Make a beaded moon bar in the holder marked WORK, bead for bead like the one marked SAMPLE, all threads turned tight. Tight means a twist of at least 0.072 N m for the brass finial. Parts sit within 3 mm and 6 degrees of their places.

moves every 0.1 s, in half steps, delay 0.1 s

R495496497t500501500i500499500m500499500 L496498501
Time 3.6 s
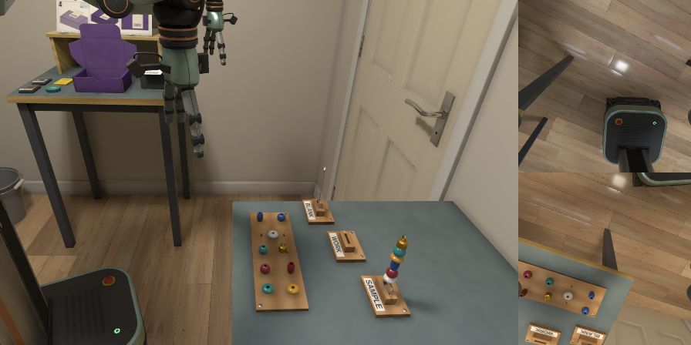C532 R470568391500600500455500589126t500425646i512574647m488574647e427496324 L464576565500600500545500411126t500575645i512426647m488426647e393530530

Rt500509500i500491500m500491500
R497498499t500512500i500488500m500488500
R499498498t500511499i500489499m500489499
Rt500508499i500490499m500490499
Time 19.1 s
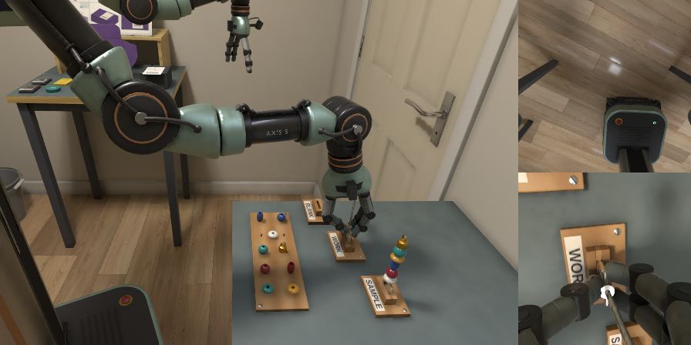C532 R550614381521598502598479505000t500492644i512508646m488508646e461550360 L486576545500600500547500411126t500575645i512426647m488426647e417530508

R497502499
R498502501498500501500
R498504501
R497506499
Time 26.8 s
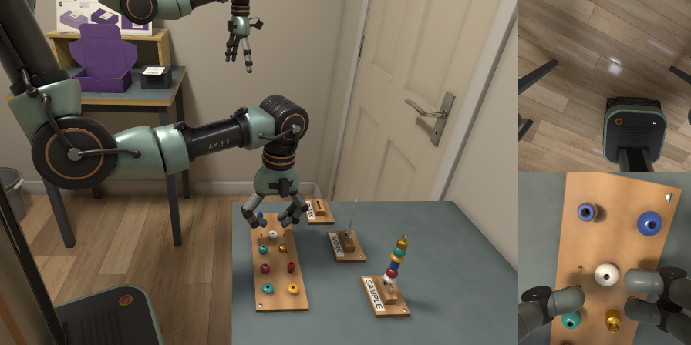C532 R513619386500600500595500530026t500478630i512521631m488521631e440560353 L486576545500600500547500412126t500575645i512426647m488426647e417530508

R498534501
R498526501
R498516501
R497508499
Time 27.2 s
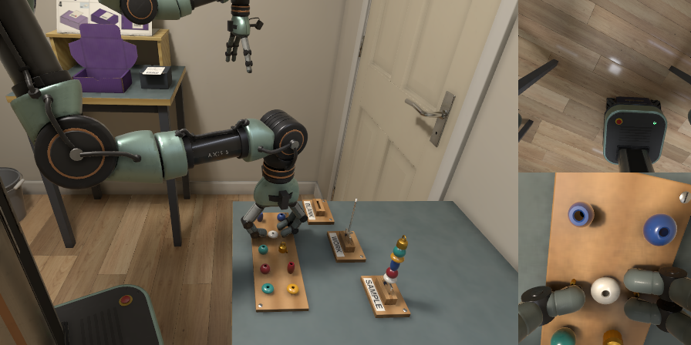C532 R513625386500600501595500531026t500478629i512521631m488521631e440560354 L486576545500600500547500411126t500575645i512426647m488426647e417530508

hold
hold
Rt500504501i500496500m500496500
Ri500495500m500495500
Rt500504500i500495500m500495500
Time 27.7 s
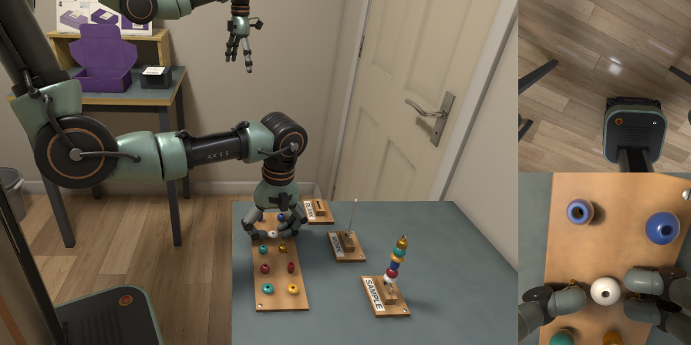C532 R513625386500600501595500531024t500479629i512520631m488520630e440560354 L486576545500600500547500411126t500575645i512426647m488426647e417530508

Rt500503500i500495500m500495500
Ri500495500m500495500
Rt500502501i500495500m500495500
Rt500498500i500500499m500495500
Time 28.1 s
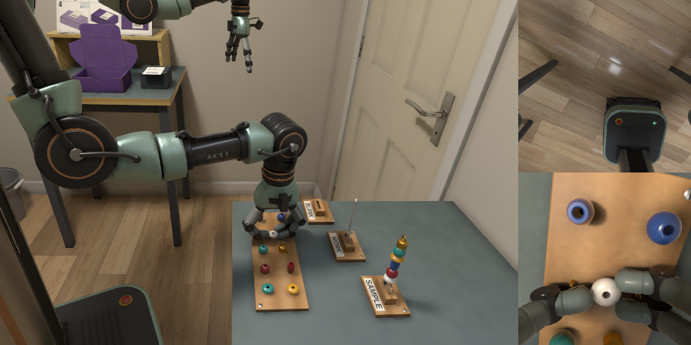C532 R513626386500600501595500531013t500483629i512514631m488513631e440560354 L486576545500600500547500412126t500575645i512426647m488426647e417530508

Rt500500499i500499499m500500499
Rt500502498i500497498m500499498
Rt500504499
Rm500498499
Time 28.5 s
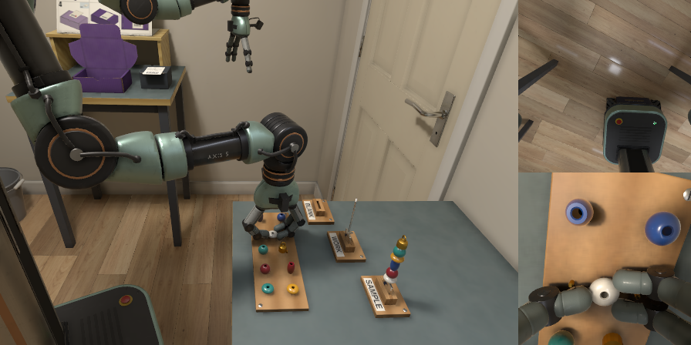C532 R513626386500600501595500531013t500483628i512513630m488512630e440560354 L486576545500600500547500412126t500575645i512426647m488426647e417530508

Ri500497499m500498500
R499498503t500503499i500496499
hold
hold
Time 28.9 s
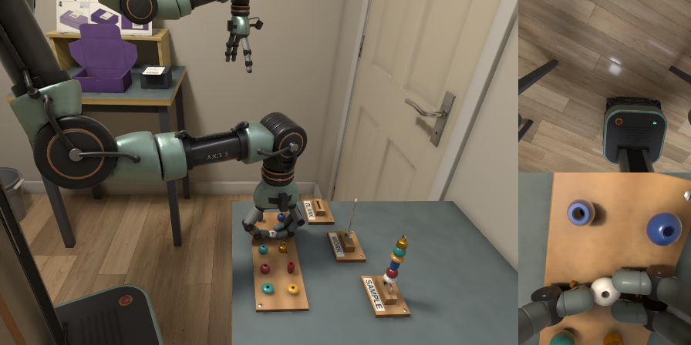C532 R513626386500600501595500531011t500484629i512513631m488511630e440560354 L486576545500600500547500412126t500575645i512426647m488426647e417530508

R498490501
R498478501
R499456498t500503499
R508436498
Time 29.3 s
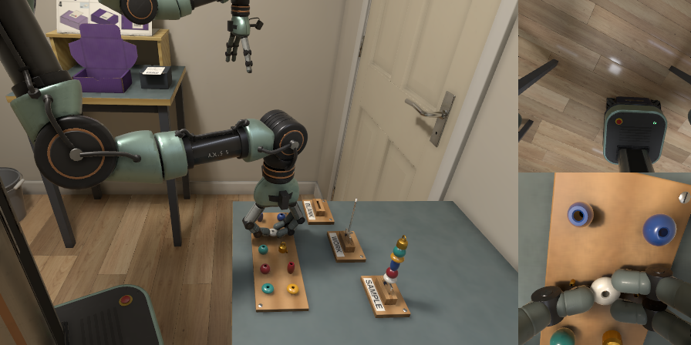C532 R513624386500600501595500531011t500484629i512513631m488511630e440560354 L486576545500600500547500412126t500575645i512426647m488426647e417530508

R534420494
R559412488
R579406486m500499500
R590406485
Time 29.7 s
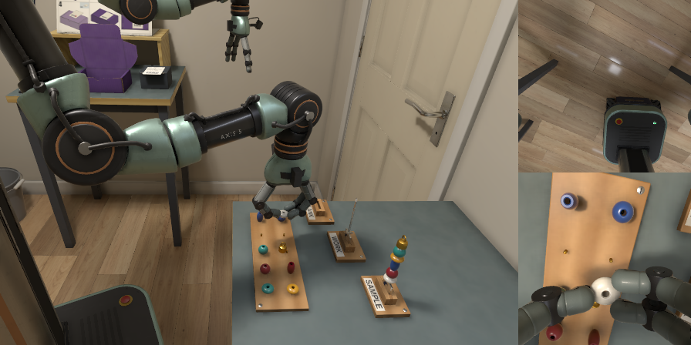C532 R519609385500600501595499531011t500484629i512513631m488511630e447556351 L486576545500600500547500412126t500575645i512426647m488426647e417530508

R591422484
R593440484
R584470487
R574490488
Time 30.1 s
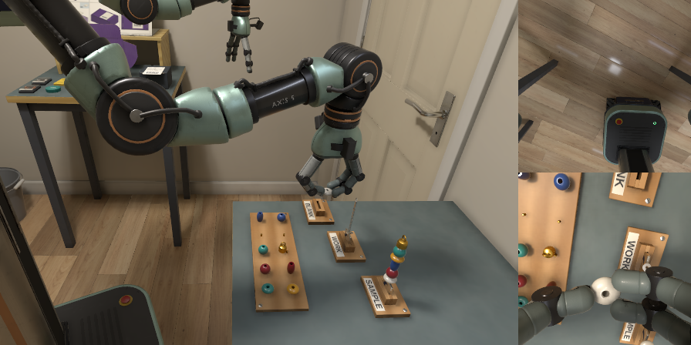C532 R541592381499600501595500531011t500484629i512513631m488511630e467544358 L487576545500600500547500412126t500575645i512426647m488426647e417530508

R552500492i500496498
R532500494t500503499m500498499
R512500498i500495498
R502498499t500502499i500496498m500499499
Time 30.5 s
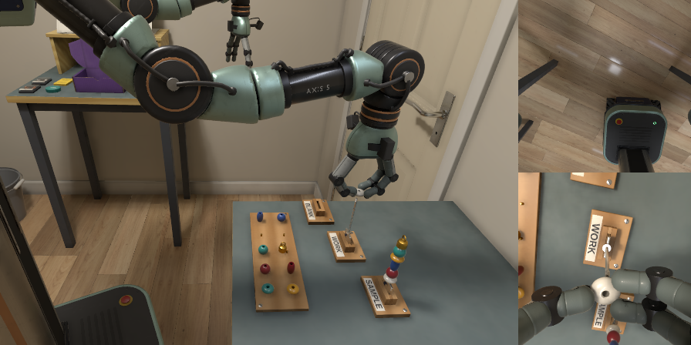C532 R551592379499600501595500531011t500484629i512513631m488511630e473538363 L487576545500600500547500411126t500575645i512426647m488426647e417530508

hold
Rm500499500
R496498501
R495502504498500501500
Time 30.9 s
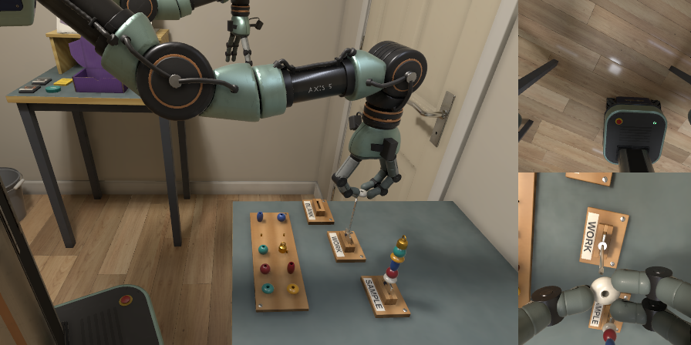C532 R552592379500600501595500531011t500484629i512513631m488511630e473538363 L486576545500600500547500411126t500575645i512426647m488426647e416530508

R492504507
R490504509499500503500
R492504507
R493504504
